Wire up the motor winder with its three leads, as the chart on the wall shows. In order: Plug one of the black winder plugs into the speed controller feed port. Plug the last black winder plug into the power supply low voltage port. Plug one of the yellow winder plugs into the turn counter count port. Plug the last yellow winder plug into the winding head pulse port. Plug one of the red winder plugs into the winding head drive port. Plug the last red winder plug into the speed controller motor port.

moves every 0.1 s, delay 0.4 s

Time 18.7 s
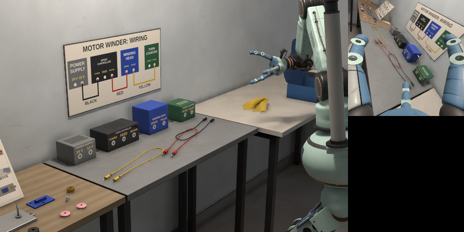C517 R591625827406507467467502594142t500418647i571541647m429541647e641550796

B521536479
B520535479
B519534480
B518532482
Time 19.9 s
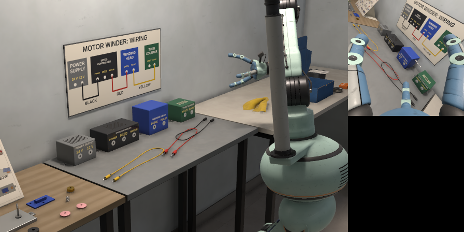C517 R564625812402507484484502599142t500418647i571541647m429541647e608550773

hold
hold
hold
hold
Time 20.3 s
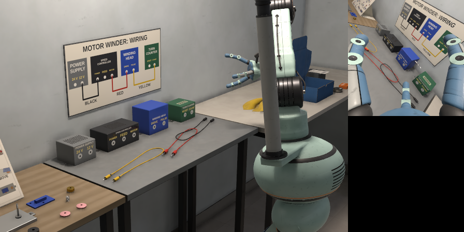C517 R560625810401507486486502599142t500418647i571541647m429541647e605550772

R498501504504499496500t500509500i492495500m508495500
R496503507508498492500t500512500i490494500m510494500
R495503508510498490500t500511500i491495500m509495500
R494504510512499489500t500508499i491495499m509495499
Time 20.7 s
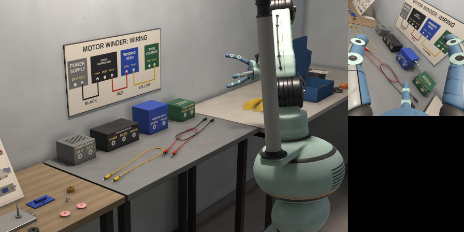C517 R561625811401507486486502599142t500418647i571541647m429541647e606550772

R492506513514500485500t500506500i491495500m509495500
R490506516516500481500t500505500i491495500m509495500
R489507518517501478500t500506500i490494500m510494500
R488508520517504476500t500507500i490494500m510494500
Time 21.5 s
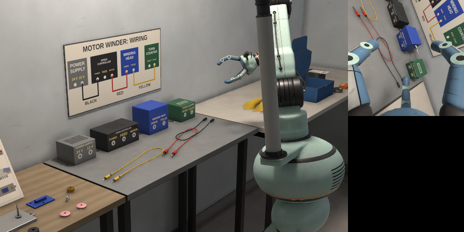C517 R555631821414550494478473594099t500439647i548528647m452528647e597541759

R484511525510512474500t500509499i489494488m511494488
R484512525507514475500t500512494i490495492m510495492
R482512527504515477500t500512490i491495496m509495496
R481512528503516478500t500512488i492496499m508496499
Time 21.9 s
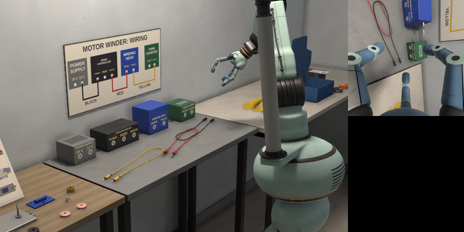C517 R550636831439578515476463590072t500449647i535520643m465520643e589537750

R481513529500516480500t500511491i495497499m505497499
R481514529497516482500t500508496
R484514527496515485500t500506499
R487512523495512490500t500505500
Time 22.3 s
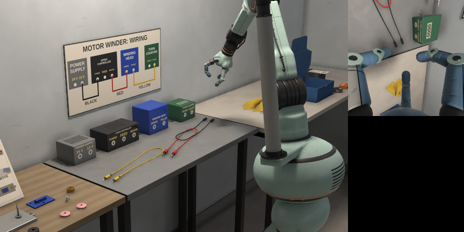C517 R544641843475592531480464591043t500464639i523513633m477513633e580541753

R491509517495508494500t500505500
R494506512496506496500t500501498i495497497m505497497
R496504506498504498500t500501500i499500500m501500500
R498502502i501500501m499500501
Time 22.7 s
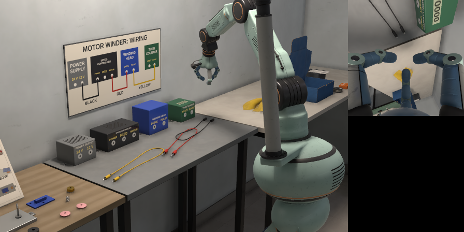C517 R537647855505596529493472596031t500474633i519511632m481511633e568555767

Rt500501501
hold
hold
R500504500
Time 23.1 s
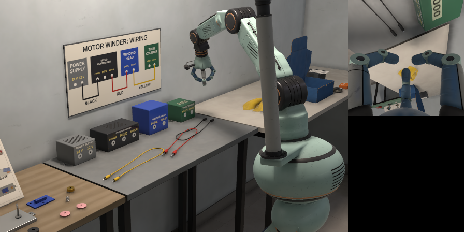C517 R534649860512597523499477597026t500477632i517510632m483510632e565561772

R501510499499500499500e500512500
R501517499e501522499
R501523499e501526498
R500522500e501523499
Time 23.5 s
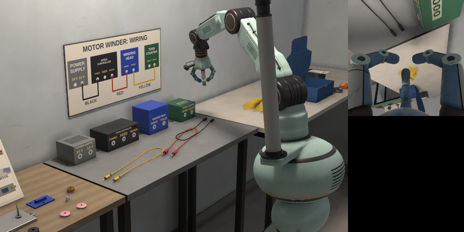C517 R534649860512597523499477597028t500478633i519511633m481511633e565562772

R499521501e500521499
R499518501e501520499
R500517500e501519499
R500518500e500519499
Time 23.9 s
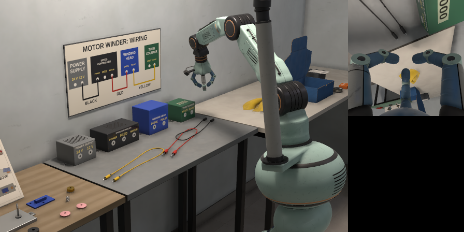C517 R535658859512597522499478597028t500478633i519511633m481511633e565572772

R500517501e500518499
R500518501e500518499
R500518500e500518499
R499518500e500518499
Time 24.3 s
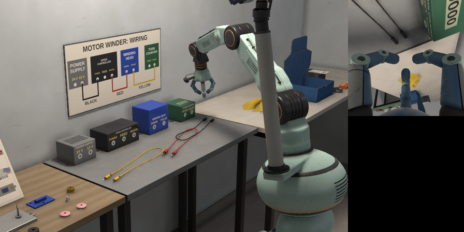C517 R535666859512597522499478597028t500478633i519511633m481511633e565581772

R499518500e500518499
R500517500e500516499
R500515500e500515498
R500508500e501512498
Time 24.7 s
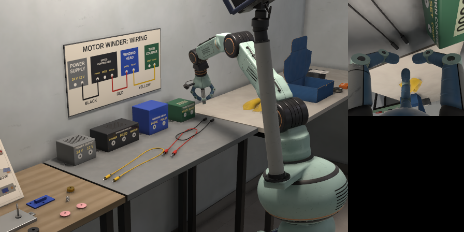C517 R535674860512597522499478597028t500478633i519511633m481511633e565589772

hold
hold
R500500501501500501500
hold
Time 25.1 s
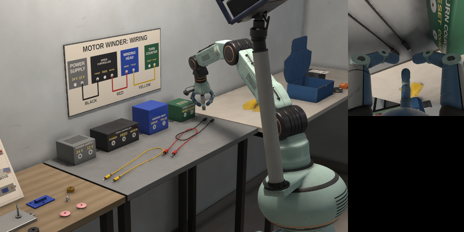C517 R534681860512597523499477597028t500478633i519511633m481511633e565595772

R500501500500500500500
R499504500
R500510500
R500518500
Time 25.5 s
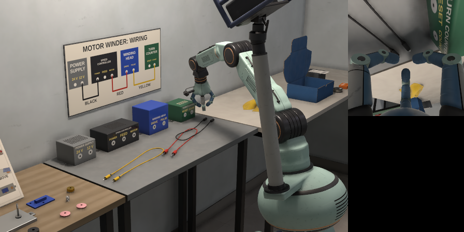C517 R535681860512597523499477597028t500478633i519511633m481511633e565595771

R500526500500499500500
R500528499
R501523500
R501517500
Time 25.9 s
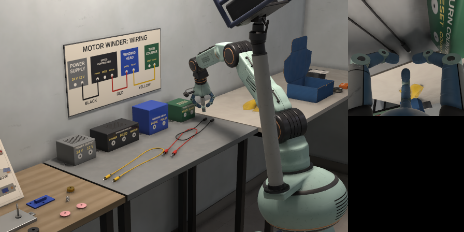C517 R534684860512597523499477597028t500478633i519511633m481511633e565597772

R500512500
R500509500
R500508500
R500506500
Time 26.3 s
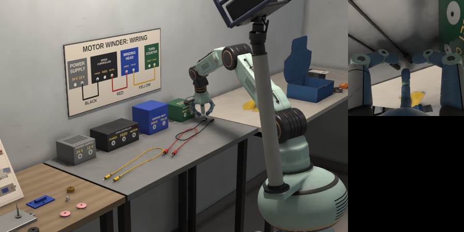C517 R535695860512597523498477597028t500478633i519511633m481511633e564600774

hold
R500503500
hold
hold
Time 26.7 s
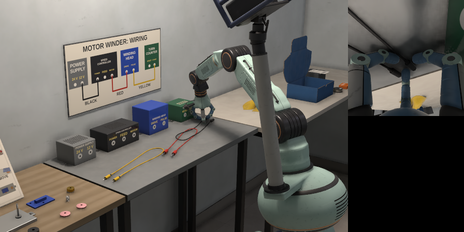C517 R535698859512597523498477597027t500478632i519511633m481511633e563601775

R500503501t500504501i495498500m505498500
R500504501
R501504502t500504501i495498500m505498500
R501504502t500503501i495497500m505497500
Rt500503501i496497500m504497500
Rt500504501i500499500m500500499
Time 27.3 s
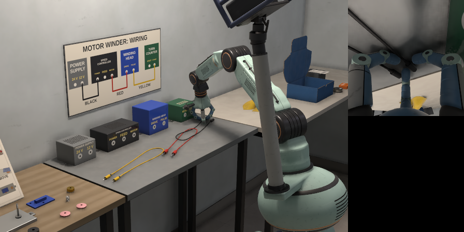C517 R535699859512597523498477597021t500482632i516509633m484509633e563601775

R500504501t500504500i500500499m500501499
Rt500504501
Rt500504501
Rt500504501
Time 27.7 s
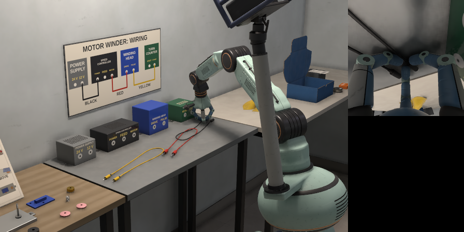C517 R535699859511597523498478597013t500486632i513507634m487507633e563602775

Rt500504501
Rt500504501
Rt500504500
Rt500505500
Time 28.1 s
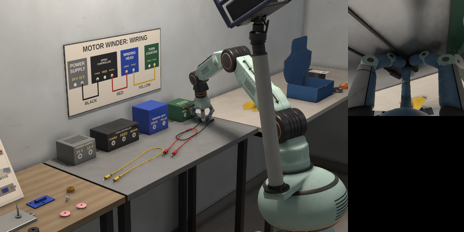C517 R535699860512597523498477597010t500492632i513508633m487508633e563602775

Rt500502499i496497498m503498498
Rt500504496i491494494m508495495
Rt500507493i487491490m513493491
Rt500508493i487491490
